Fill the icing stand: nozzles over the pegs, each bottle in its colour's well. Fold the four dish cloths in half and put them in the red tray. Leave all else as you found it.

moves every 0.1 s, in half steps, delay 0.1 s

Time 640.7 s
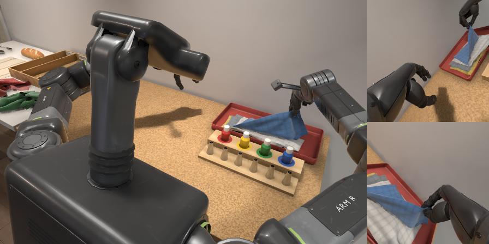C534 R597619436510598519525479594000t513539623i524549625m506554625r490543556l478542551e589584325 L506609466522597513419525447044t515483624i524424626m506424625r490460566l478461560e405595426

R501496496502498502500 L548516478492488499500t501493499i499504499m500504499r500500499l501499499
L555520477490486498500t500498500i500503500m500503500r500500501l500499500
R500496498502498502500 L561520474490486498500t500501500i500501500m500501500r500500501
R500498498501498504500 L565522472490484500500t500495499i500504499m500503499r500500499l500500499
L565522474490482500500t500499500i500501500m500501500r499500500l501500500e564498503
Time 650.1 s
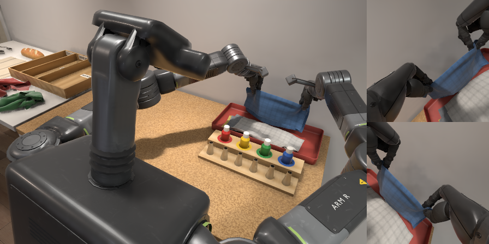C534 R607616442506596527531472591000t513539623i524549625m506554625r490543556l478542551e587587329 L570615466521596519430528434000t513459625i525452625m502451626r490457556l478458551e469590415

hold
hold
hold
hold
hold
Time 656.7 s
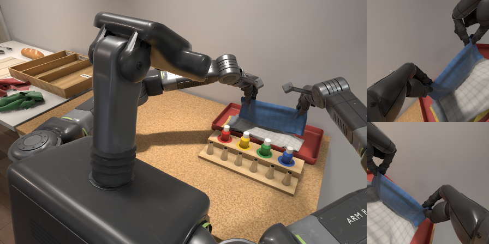C534 R603616435506595532529468590000t512539623i524549625m506554625r490543556l478542551e592587319 L564619457520596520431528433000t513459625i525452625m502451626r490457556l478458551e459593421

R513496518507496497500 L511482520505500495500
R511496520507496497500 L511486520
R509498520507498497500 L511488520503500496500
R510500516507498497500 L509492518505500497500
R508498513 L508494515
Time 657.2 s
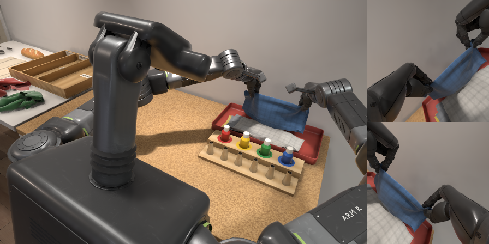C534 R606616440508592538526461589000t512539623i524549625m506554625r490543556l478542551e591589322 L567615462523595522432532434000t513459625i525452625m502451626r490457556l478458551e463592419

R504498511504498499500 L506496511502500498500
R501498508 L505496509
hold
L498496502500500498500
L496496499
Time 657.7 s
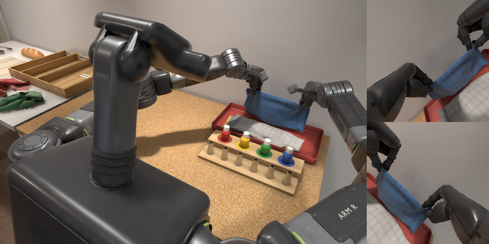C534 R608616443508591541525459588000t512539623i524549625m506554625r490543556l478542551e590591324 L570615465524594524432534434000t513459625i525452625m502451626r490457556l478458551e466592417

hold
hold
hold
hold
hold
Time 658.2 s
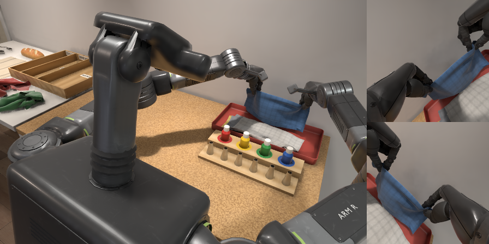C534 R608616443508591541525459588000t512539623i524549625m506554625r490543556l478542551e590591324 L570615465524594524433534434000t513459625i525452625m502451626r490457556l478458551e466592417

hold
hold
hold
hold
hold
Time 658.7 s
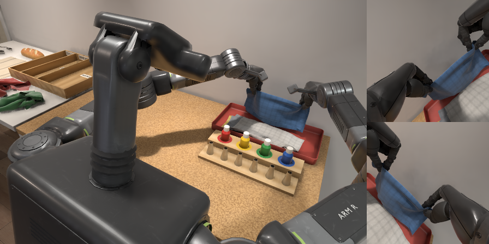C534 R608616443508591541525459588000t512539623i524549625m506554625r490543556l478542551e590591324 L570615465524594524433534434000t513459625i525452625m502451626r490457556l478458551e466592417

hold
hold
R500496500499498504500
R502496500501494508500 L498498500
R502498500502490514500 L498498500500498500500
R504498503503486521500
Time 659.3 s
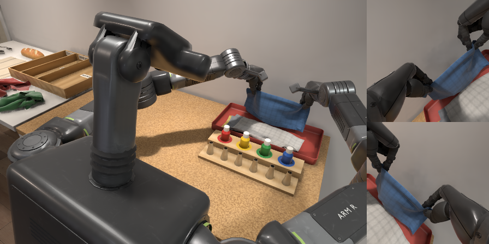C534 R609616443504591541524460588000t512539623i524549625m506554625r490543556l478542551e590591325 L570615465524594524433534434000t513459625i525452625m502451626r490457556l478458551e466592417

R506498503502482527500 L496498499500496500500
R506498503503480529500
R504500503504482527500 L498498500
R504500501504484523500 L498498500500498498500
R502496500503488517500
